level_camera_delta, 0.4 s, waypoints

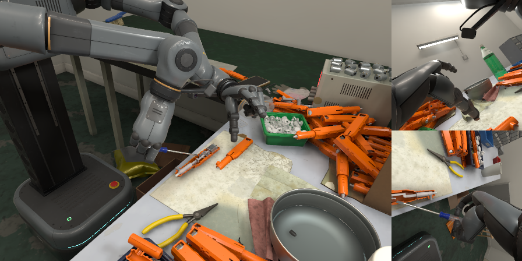R -105 383 471, -38 87 32, -18 27 -95, 0, tips 17 33 107, 25 56 109, 6 45 64, -14 43 56. L 135 339 505, 28 53 -80, -32 84 45, 73, tips 33 14 121, 30 -110 121, 6 -40 65, -13 -38 59. Camera 1192, 1 57 82, 100 -2 0

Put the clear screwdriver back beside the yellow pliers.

R502500502499498500499t504512495i499485489m500500500r500499500 L500500500500500500501t500500500i500500500m500500500r500501501
